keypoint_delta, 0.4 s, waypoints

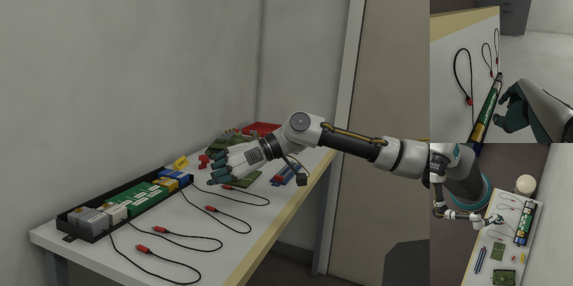R 11 315 776, -70 55 46, -56 -2 -83, 11, tips 15 28 124, 16 65 126, 6 43 74, -10 40 66, -21 39 59. Base. Camera 406, 1 27 96, 100 -3 0

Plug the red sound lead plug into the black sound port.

R499560500503500503498500495t500500500i500500500m500500500r500500500l500500501
